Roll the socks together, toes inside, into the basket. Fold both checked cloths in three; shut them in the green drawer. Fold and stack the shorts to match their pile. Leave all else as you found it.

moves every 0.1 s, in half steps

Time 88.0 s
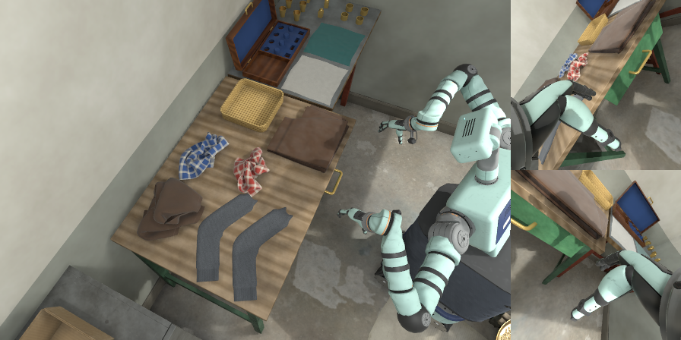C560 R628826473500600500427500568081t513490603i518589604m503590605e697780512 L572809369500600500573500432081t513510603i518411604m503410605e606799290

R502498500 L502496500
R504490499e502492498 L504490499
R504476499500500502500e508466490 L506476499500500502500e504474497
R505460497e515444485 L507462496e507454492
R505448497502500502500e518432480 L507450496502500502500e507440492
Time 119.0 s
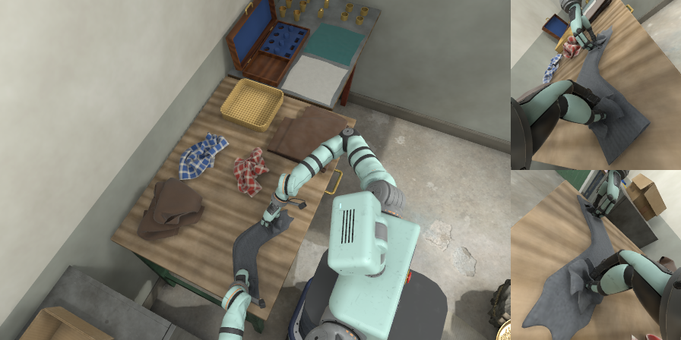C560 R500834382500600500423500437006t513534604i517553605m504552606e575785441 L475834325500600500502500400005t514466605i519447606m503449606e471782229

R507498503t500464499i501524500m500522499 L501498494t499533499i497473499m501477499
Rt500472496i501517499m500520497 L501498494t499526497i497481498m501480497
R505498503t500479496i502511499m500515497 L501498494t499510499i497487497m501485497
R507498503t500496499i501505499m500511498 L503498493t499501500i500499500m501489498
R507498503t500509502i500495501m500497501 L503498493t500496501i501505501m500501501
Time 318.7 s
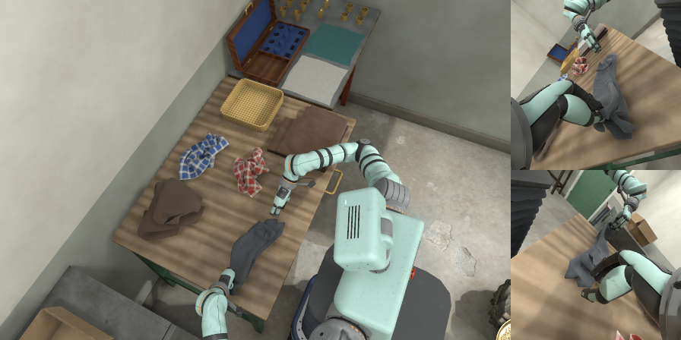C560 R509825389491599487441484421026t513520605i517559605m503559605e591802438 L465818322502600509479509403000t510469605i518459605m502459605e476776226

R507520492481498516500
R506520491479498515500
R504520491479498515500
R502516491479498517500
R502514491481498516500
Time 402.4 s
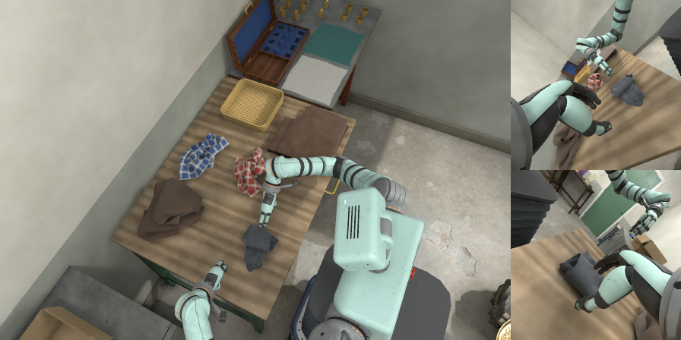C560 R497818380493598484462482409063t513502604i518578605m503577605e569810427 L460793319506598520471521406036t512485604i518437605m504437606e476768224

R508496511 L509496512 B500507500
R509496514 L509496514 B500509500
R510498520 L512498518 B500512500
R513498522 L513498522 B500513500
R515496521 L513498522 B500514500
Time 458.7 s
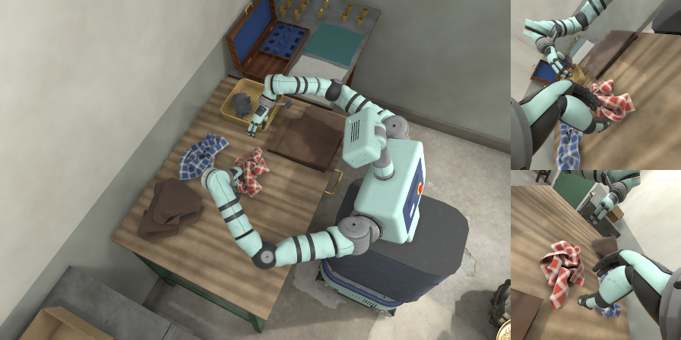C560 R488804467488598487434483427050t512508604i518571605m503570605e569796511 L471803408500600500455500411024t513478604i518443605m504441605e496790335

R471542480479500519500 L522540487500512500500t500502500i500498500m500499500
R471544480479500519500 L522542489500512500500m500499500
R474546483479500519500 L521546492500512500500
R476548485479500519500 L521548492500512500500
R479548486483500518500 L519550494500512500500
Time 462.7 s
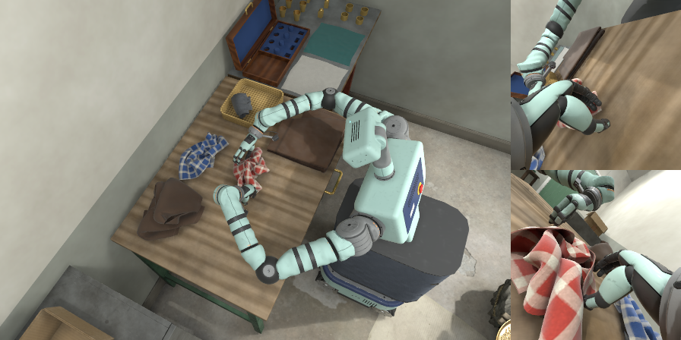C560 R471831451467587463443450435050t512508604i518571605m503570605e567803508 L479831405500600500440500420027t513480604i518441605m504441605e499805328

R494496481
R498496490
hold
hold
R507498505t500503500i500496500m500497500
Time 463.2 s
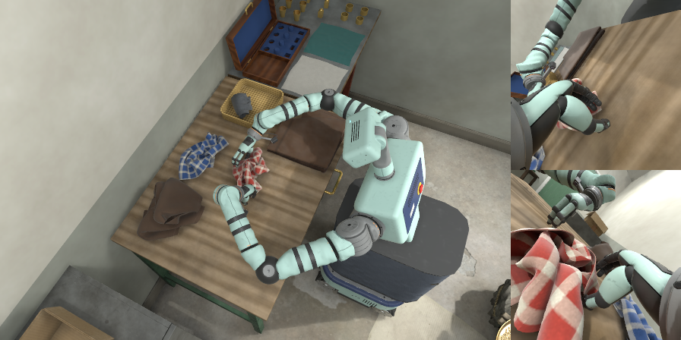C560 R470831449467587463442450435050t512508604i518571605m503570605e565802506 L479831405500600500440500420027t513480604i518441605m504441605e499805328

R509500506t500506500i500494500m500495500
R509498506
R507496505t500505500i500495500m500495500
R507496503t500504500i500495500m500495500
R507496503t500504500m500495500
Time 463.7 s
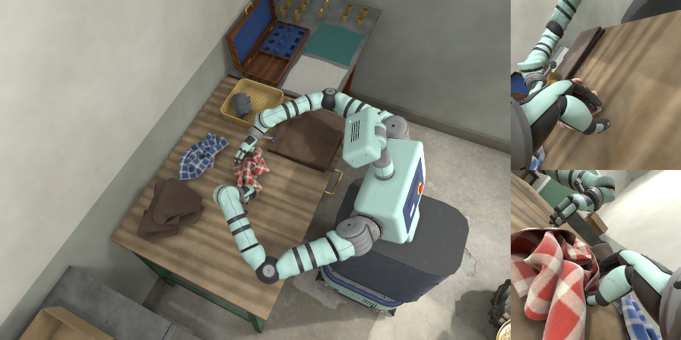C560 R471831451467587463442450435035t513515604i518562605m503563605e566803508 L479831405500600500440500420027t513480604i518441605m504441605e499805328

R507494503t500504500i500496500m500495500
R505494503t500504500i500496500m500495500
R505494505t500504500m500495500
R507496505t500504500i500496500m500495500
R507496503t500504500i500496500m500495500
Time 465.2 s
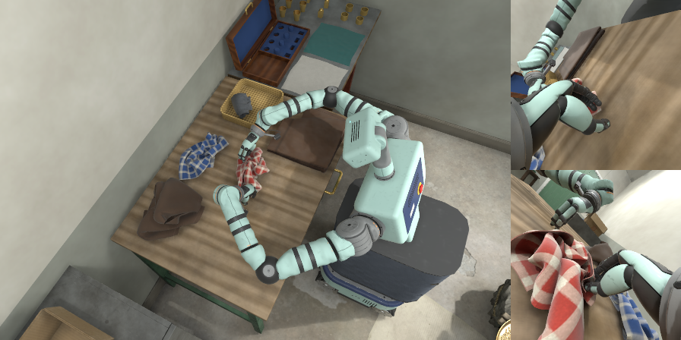C560 R473830453467587463442450435000t513531605i518546606m503541606e568802510 L479831405500600500440500420027t513480604i518441605m504441605e499805328

Rt500506500i500495500
Rt500508499i500494499
Rt500504498i500493498
Rt501513496i499493497m501494497
Rt502526489i498485493m502490494
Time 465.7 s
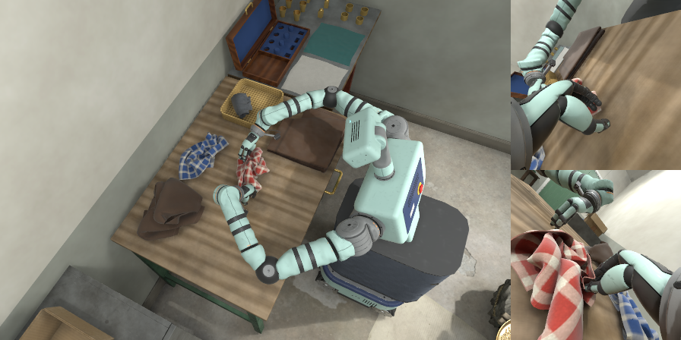C560 R473830453467587463442450435000t513531606i518544606m503541607e568802510 L479831405500600500440500420027t513480604i518441605m504441605e499805328

Rt504537482i497479489m502487492
R502494500t505539479i497476487m503486491 L502498500
R500490500 L502506502
R498486500 L505512503
R496482501 L505514503
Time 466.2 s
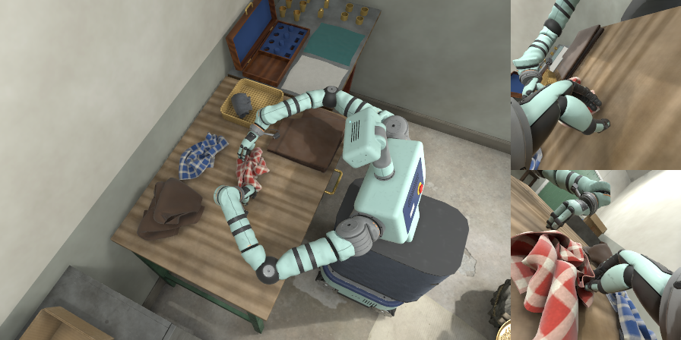C560 R472829453467587463442450435000t513532606i518544606m503541607e568802509 L479833405500600500440500420027t513480604i518441605m504441605e499806328

R496482499e490488490 L505512505
R496482499504500497500e487480488 L508506511500502500500
R496482499507500494500e485480485 L509500514
R496484499509500492500 L512498520500502500500
R498486498509502492500 L513496524500504500500
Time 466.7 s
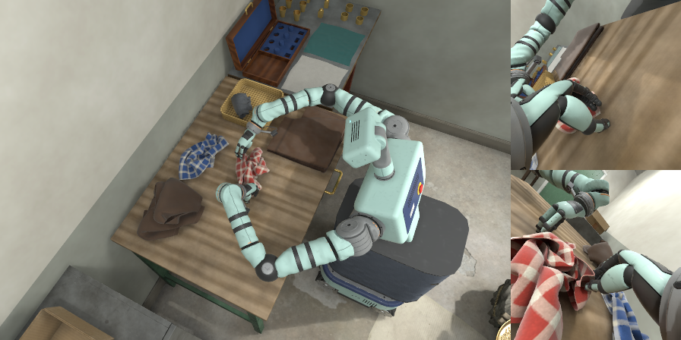C560 R470825453471590467440456433000t513532606i518544606m503541607e565796507 L481835409500600500439500421027t513480604i518441605m504441605e498808330

R498486500509502492500 L513496524
R500488500507500494500 L513496524
R502492498505500497500 L512498520500502500500
R502494498504500497500 L509498514
hold
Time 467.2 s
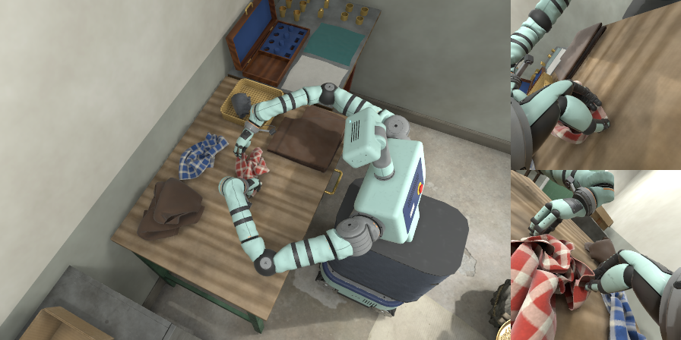C560 R469824453475593472438462431000t513532606i518544606m503541607e563791504 L483835415500600499437500422027t513480604i518441605m504441605e497809335

hold
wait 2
L505498503
L508500507
hold
hold
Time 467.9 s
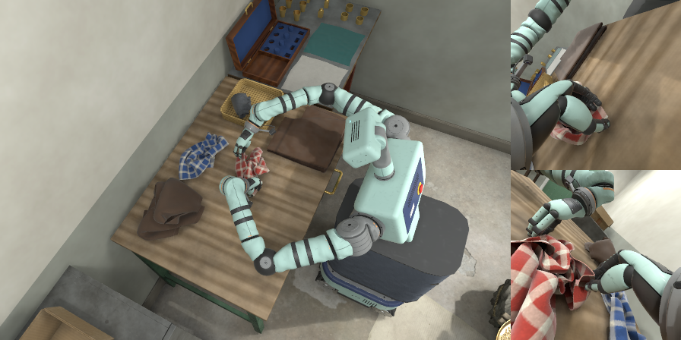C560 R469824453475593472438462431000t513532606i518544606m503541607e563791504 L484835415500600500437500422026t513480604i518441605m504441605e497809336

hold
L502498502
L502500502
hold
L502500500m500500501
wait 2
Lt500496500i500504500m500505500
hold
Lt500496500i500504500m500505500
Lt500496500i500504500m500504500
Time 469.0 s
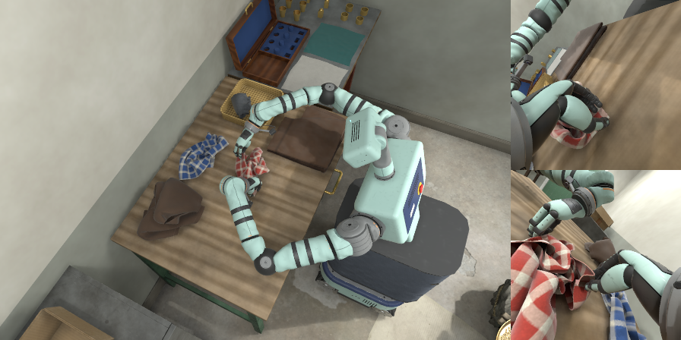C560 R469824453475593472438462431000t513532606i518544606m503541607e563791504 L484835416500600500437500422018t513477604i518445605m504446605e497809336

Li500504500m500504500
L502502500t500497500i500504500m500504500
Lt500497500i500504500m500504500
Lt500496500i500504500m500504500
L502502498t500496500i500504500m500504500
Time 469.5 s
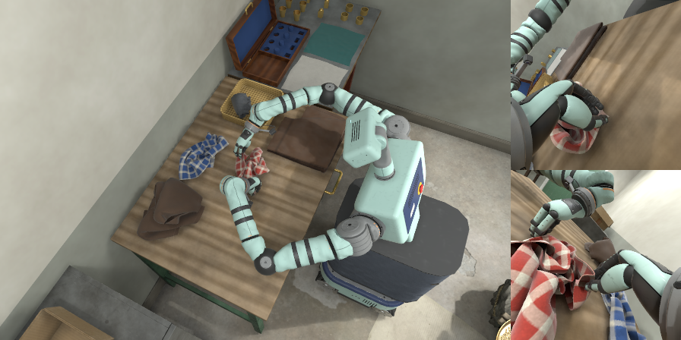C560 R469823453475593472438462431000t513532606i518544606m503541607e563791504 L484835416500600500437500422008t513472604i517451605m504452605e497809336

Lt500496500i500504500m500504500
Lt500496500i500504500m500504500
Lt500495500i500504500m500504500
Lt500494500i500505500m500504501
Lt500498499i500506499m500505500
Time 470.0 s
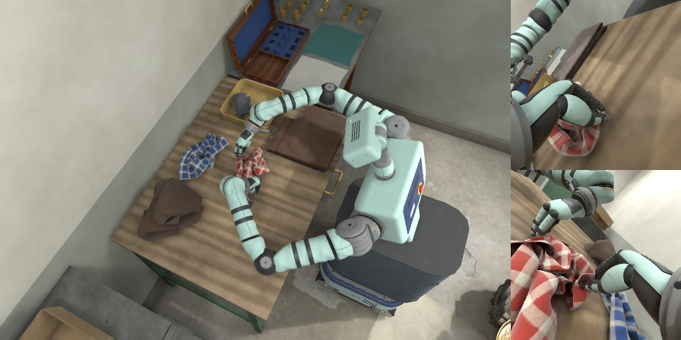C560 R469823453475593472438462431000t513532606i518544606m503541607e563791504 L484835416500600500437500422002t513470606i517454606m504456606e497809336

Li500507498m500500499
R502498500 L500504498t500489497m500503498
L500502498t501476492i499512495m500506497
Lt503466484i498519490m501511495
L502502500t504464481i497522488m501512494
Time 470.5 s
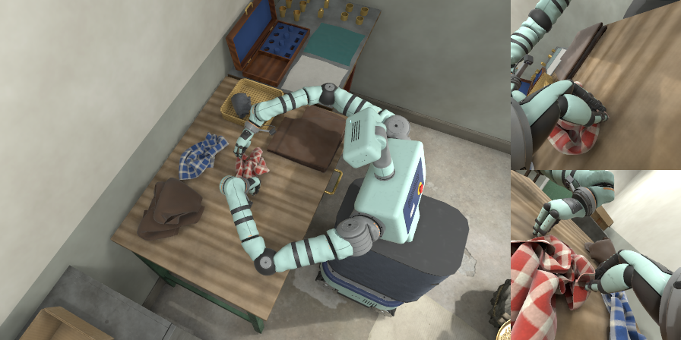C560 R469824453475593472438462431000t513532606i518544606m503541607e563791504 L484835416500600500437500422000t514468605i519457606m502458605e497809336

hold
hold
Lm501511493
L502500500
hold
L502502500
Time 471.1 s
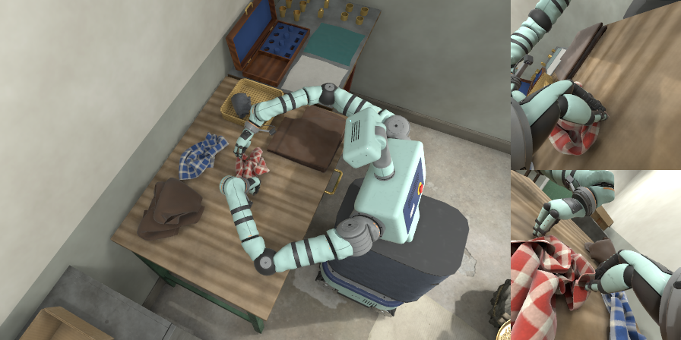C560 R469824453475593472438462431000t513532606i518544606m503541607e563791504 L484835415500600500437500422000t514467605i518457606m504459605e497809336

Lt503466480
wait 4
R508488500 L502490498500498500500
R512480499502498498500 L501476494500496500500
R518470498504498497500 L500460490500492502500i497524487
R524462497504498497500 L499450486502490502500
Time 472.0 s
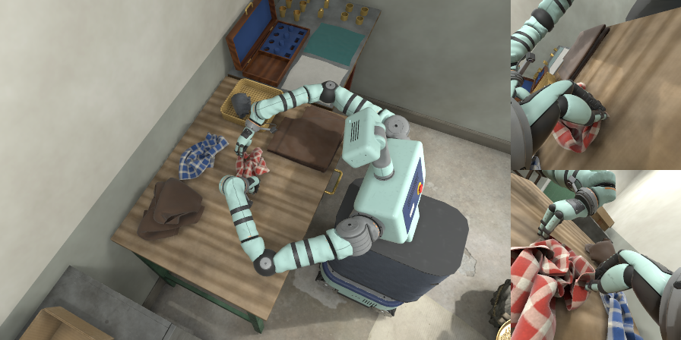C560 R471820453476593473438464430000t513532606i518544606m503541607e564788505 L483831414500600500440500420000t514467605i518456606m504459605e497806334

R527460494504498497500 L498444482504488499500
R531460491504500497500 L497444478504486497500t503466481
R533462491504500497500 L495444475505484497500
R535462491504500497500 L492444471505482497500
R536462488503500495500 L489448468505482497500
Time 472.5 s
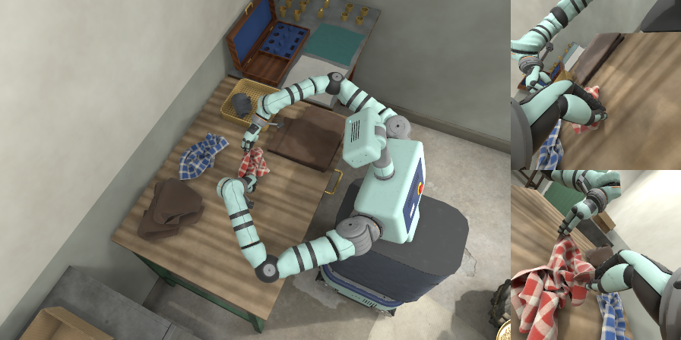C560 R479810451478595476438468429000t513534606i518544606m503540607e569779509 L481816408501600504452505412000t514467605i518457606m504459605e499799326

R538464488503500495500e515462503 L489448466505482497500
R540464485504500497500e517464505 L488450464505482497500
R541464483504500497500e515470503 L488450462507482496500
R541468483503500495500 L487454460505484497500
R539470484 L488460462505486497500
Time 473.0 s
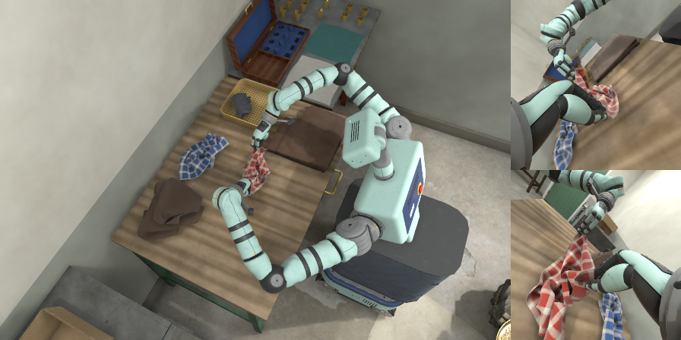C560 R490801447481596480436472428000t513534606i518544606m503540607e575769510 L478802398503599511468511406000t514467605i518457606m504459605e503792317

R534478487502500498500 L491470469504488497500
R525484493 L493478477502490500500
R514492497 L495486487
L499494496500498500500
hold
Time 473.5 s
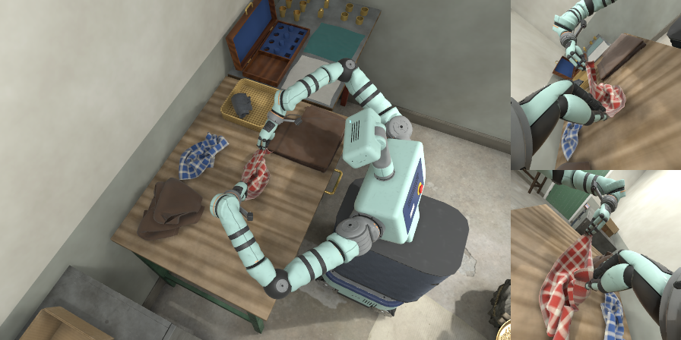C560 R495798444482596480436473428000t513534605i518545606m503540606e577765511 L476798392504599514474514404000t513468605i518457606m504456606e505790313

hold
R505496503 L502496500
R504486501e496510501 L504486497500500502500e499496506
R506470501502500502500e494512499 L505470497e503484505
R508454500e495506497 L507454496e506466509
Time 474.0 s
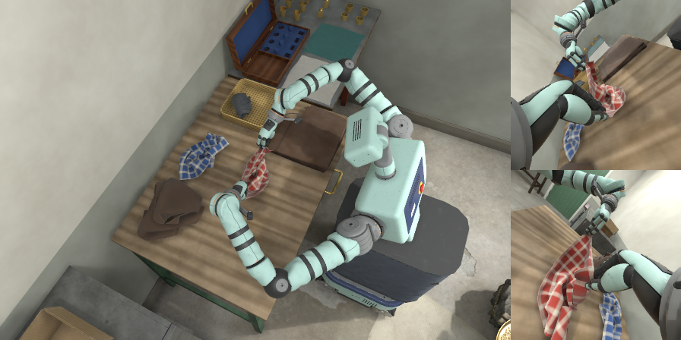C560 R495794444482596481436474428000t513534605i518545606m503540606e577765511 L476794392503599514474515405000t513468605i518457606m504456606e506787313

R507446503e494502491 L506446499500498502500e505460513
R503442505e497494486 L504442499e505456515
R503452504e499490484 L502450500e505456515
R501460504e501486484 L500458500e507456515
R501462504e501484484 L498462500e507458513
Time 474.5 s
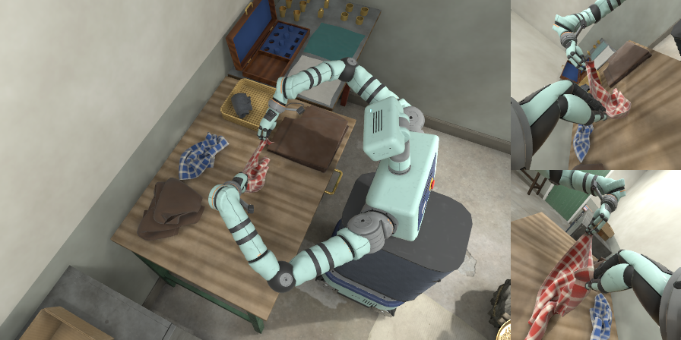C560 R496780443482596481436474428000t513534605i518545606m503540606e578761507 L477780392502599515474515405000t513467605i518457606m504456606e509774315

R499464506e501486484 L498462500e505460515
R499466506e500488482 L500464502498500500500e505462515
R501466504e500488482 L500466502e507460515
R501472506e500492480 L498472500e507466513
R499486506500500498500e498502482 L498484502e505476513
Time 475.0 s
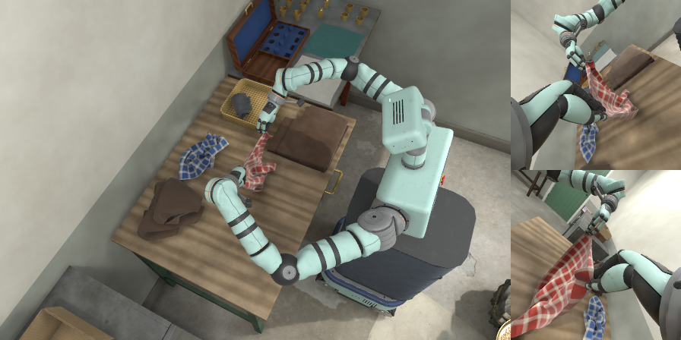C560 R496771444482596481436474428000t513534605i518545606m503540606e578756503 L476771392503599514474515405000t513467605i518457606m504456606e511763317

R499500504e495514487 L498496502498498498500
R499506504 L498504502
R499502506
L502496502500500502500
L504494499
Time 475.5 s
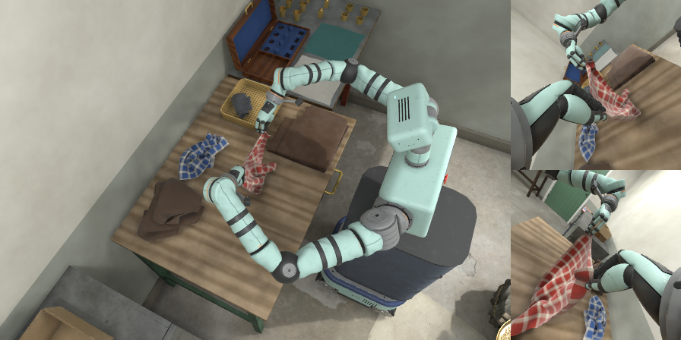C560 R494771444483597481436474428000t513534605i518545606m503540606e578757501 L475771393504599514475514404000t512467605i518457606m504456606e511762318

hold
R506496501 L505494503
R506496499 L502492510
R504496499 L502492510
hold
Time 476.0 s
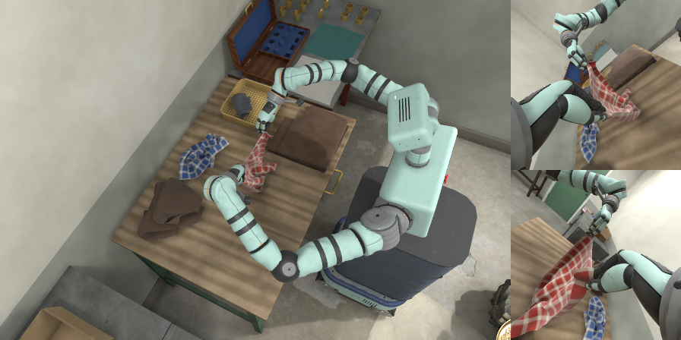C560 R495770444483597481436474428000t513534605i518545606m503540606e578757501 L476770394503599514475514404000t512467605i518458606m504456606e511761319

hold
L504496501
hold
hold
R505498505 L505496503 B500502500
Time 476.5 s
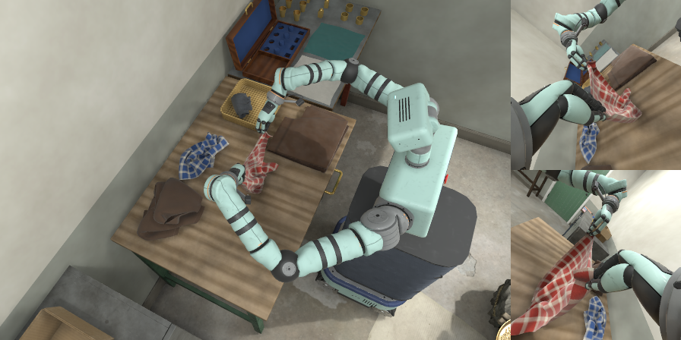C560 R495770444483597481436474428000t513534605i518545606m503540606e578757501 L476770394503599514475514404000t512467605i518458606m504457606e511761319

R508498507 L508496507 B500503500
R509496506 L508496509 B501505500
R511496512 L510496510 B501507500
R511496514 L511496512 B501508500
R513496514 L513496514 B501509500
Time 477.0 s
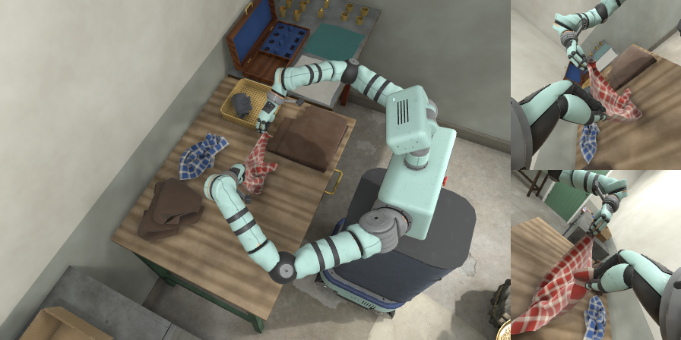C560 R495770444483597481436474428000t513534605i518545606m503540606e578757501 L476770394503599514475514404000t512467605i518458606m504457606e509762317

R516494517 L516496517 B501511500
R517496521 L516496519 B501512500
R517496521 L517496521 B501513500
R517496523 L517496523 B501514500
R519498525 L519496523 B502515499
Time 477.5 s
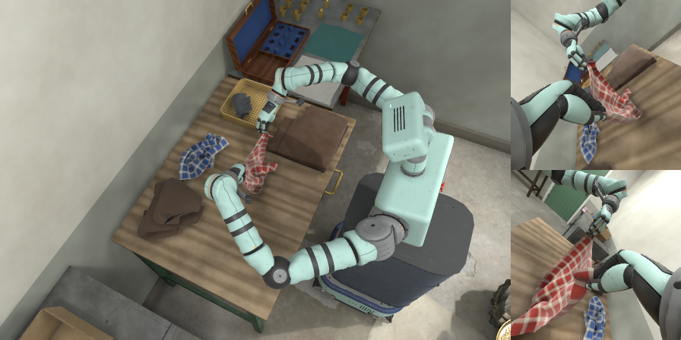C560 R495770444483597481436474428000t513534605i518545606m503540606e579758499 L476770394503599514475514404000t512467605i518458606m504457606e505762314

R520498526 L519496525 B502516499
R520496526 L518498525 B501516500
R520496526 L519498525 B501516500
R519496525 L521494524 B502516500
R520496526 L519494525 B502515500
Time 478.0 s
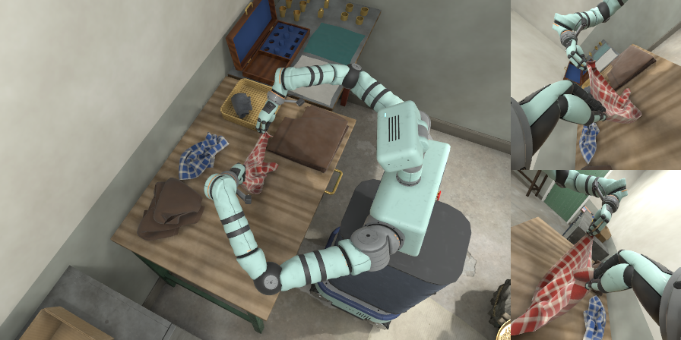C560 R495770444482597481436474428000t513534605i518545606m503540606e580759496 L476770394503599514475514404000t512467605i518458606m504457606e499762310

R518498527 L518498525 B501515500
R520498526 L520498526 B501515500
R519496521 L519496521 B502514499
R517496521 L516496519 B502513499
R515498521 L514496519 B501512500
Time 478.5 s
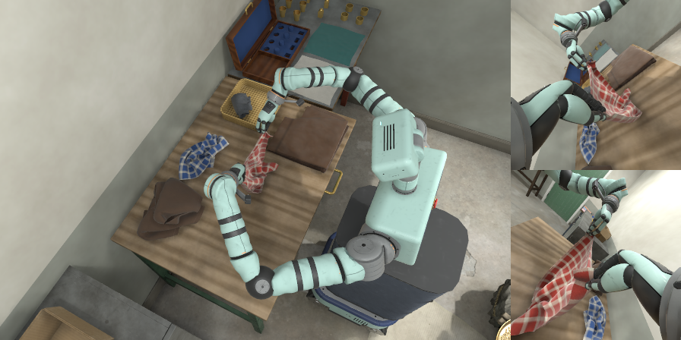C560 R495770444482597481435474428000t513534605i518545606m503540606e581760493 L476770394503599514474514404000t512467605i518458606m504457606e493762308

R514496518 L514496518 B501511500
R515496515 L515496515 B501509500
R513498514 L513496512 B500508500
R511498512 L510496510 B500507500
R508496507 L508496507 B501505500
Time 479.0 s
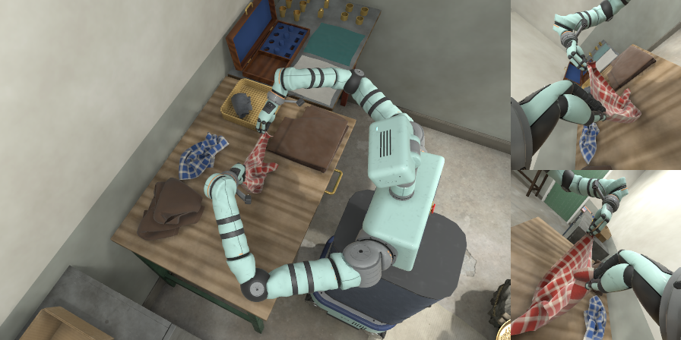C560 R495770444483597481435474428000t513534605i518545606m503540606e581760490 L476770394503599514474514404000t512467605i518458606m504457606e490762306

R505496505 L505498505 B501503500
L503498504
hold
hold
hold
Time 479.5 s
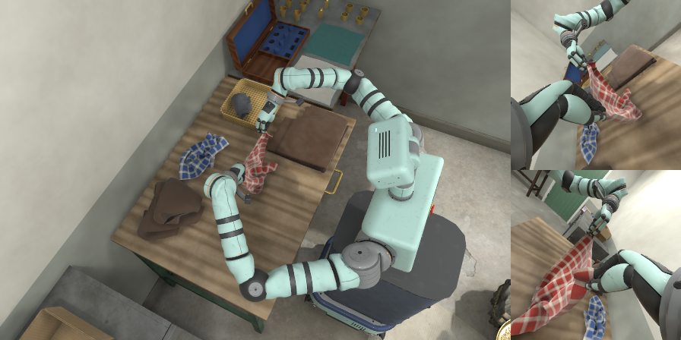C560 R495770444483597481435474428000t513534605i518545606m503540606e581760490 L476770394503599514474514404000t512467605i518458606m504457606e489762306

hold
hold
hold
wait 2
R504494499 L502494500
R504484499498500502500 L500484500504498499500
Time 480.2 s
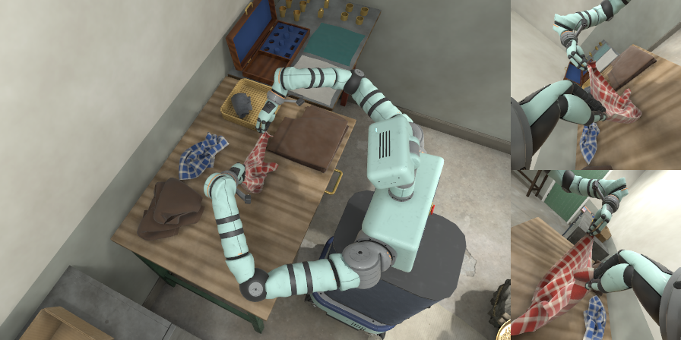C560 R495770444482597481436474428000t513534605i518545606m503540606e581760490 L476769394503599514475515404000t512467605i518458606m504457606e489762306

R504470501496502503500 L498470502508496498500
R505454503495504505500 L499454504510492498500
R505442505493504508500 L497442505514490497500
R505434505491504508500 L495434505516490497500
R505430505491506508500 L495430507516490497500m501514492
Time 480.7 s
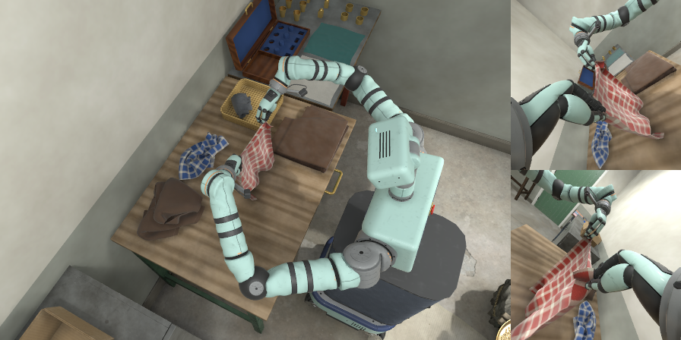C560 R496757445477594476435467432000t513534605i518545606m503540606e582756490 L474757396504597525481525405000t511467605i518458606m504457606e489758307

R505430505491506508500 L496430509516490497500
R505428505493506508500 L496430509514492499500
R506428507493506508500 L497428507514494499500
R505428505493506508500 L499428506514494497500
R503432505495506507500 L499434506512494499500
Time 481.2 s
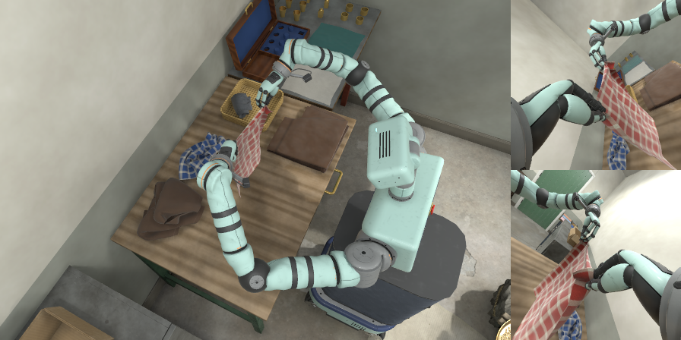C560 R496736446468590471434457439000t513534605i518545606m503540606e582748489 L473736399505592538489539408000t511467605i518458606m503457606e489751310

R503438505495504505500 L499440506510494500500
R503452504495504505500 L499450504508494498500
R503464504 L500462502506496501500
R502478502 L502480502504498501500
L502492500
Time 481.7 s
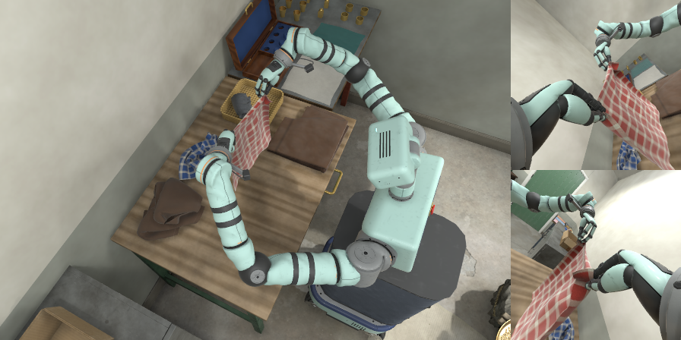C560 R496726448465589469433454442000t513534605i518545606m503540606e581743488 L472727401504590544492544410000t511467605i518458606m503457606e490746313

R504498499500500502500
R504498499
hold
hold
hold
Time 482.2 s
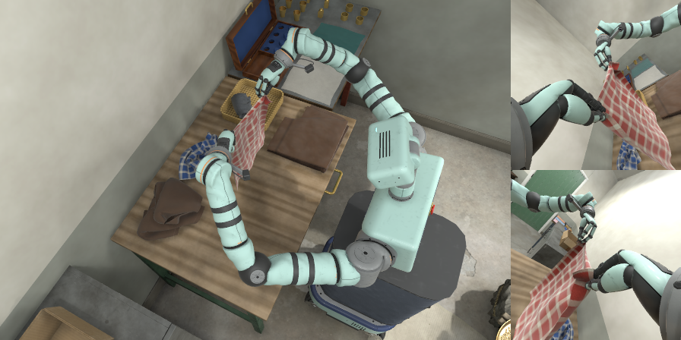C560 R496727448465588469434453442000t513534605i518545606m503540606e581744488 L472727401503590544492544410000t511467605i518458606m503457606e490746313

hold
hold
hold
hold
hold
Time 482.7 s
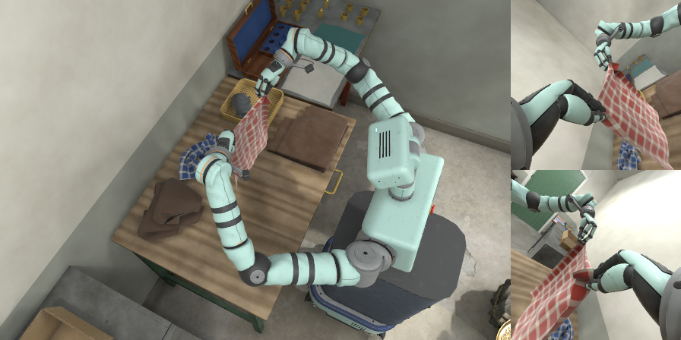C560 R496727448465588469434453442000t513534605i518545606m503540606e581744488 L472727401503590544492544410000t511467605i518458606m503457606e490746313

hold
hold
hold
hold
hold
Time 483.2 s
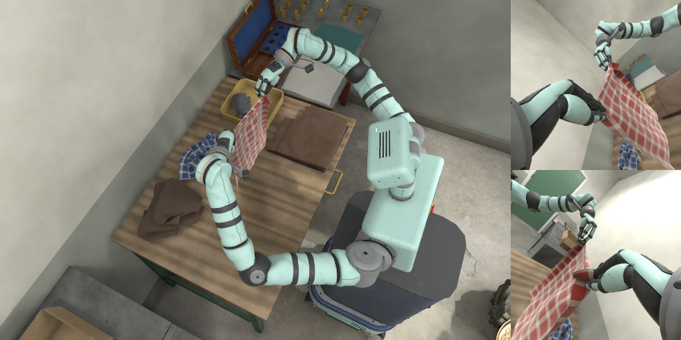C560 R496727447465588469434453442000t513534605i518545606m503540606e581744488 L472727401503590544492544410000t511467605i518458606m503457606e490746313

hold
hold
hold
hold
hold
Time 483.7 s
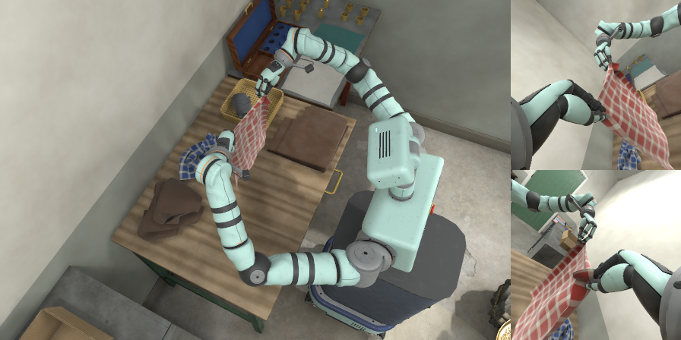C560 R496727448465588469434453442000t513534605i518545606m503540606e581744488 L472727401503590544492544410000t511467605i518458606m503457606e490746313

hold
hold
hold
hold
hold
hold
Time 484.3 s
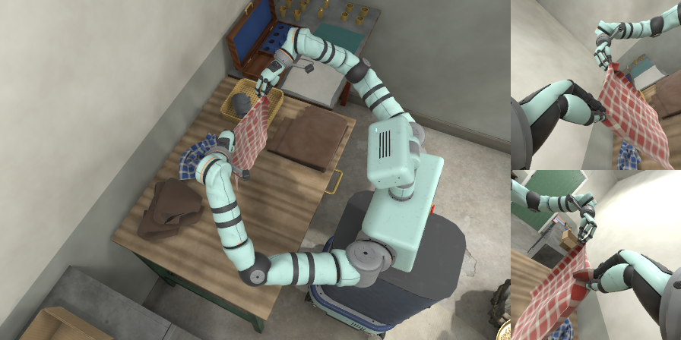C560 R496727447465588469434453442000t513534605i518545606m503540606e581744488 L472727401503590544492544410000t511467605i518458606m503457606e490746313

hold
hold
hold
hold
R489498506498504500500 L489498504502496500500
R474498514498508502500 L474498512504492499500
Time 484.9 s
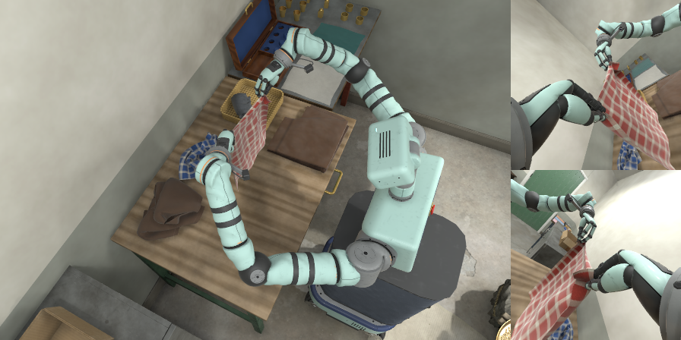C560 R495727448464588469433453443000t513534605i518545606m503540606e581744487 L471727401503590544494544411000t511467605i518458606m503457606e490746313

R461500520499512504500 L461500520506488501500
R452504526497516507500 L452504526509482502500
R447508530495520507500e481504490 L447508528511480502500
R445510530495522507500 L445510528511480502500
R449512529498522509500 L446512526511478502500
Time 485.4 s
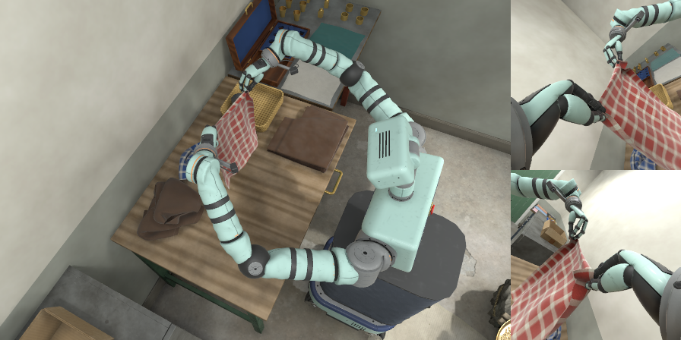C560 R480729456456585472427448455000t514535605i518545606m503540606e576744485 L457729409496586551506551414000t510467605i518458605m503457606e489748319

R450516527498520509500 L448516525511478502500
R450520527497518507500 L450520525509480502500
R450528527499516504500 L450528525509484502500
R452540524499516506500 L452540524507486503500
R458550523499514506500 L457550519504486501500
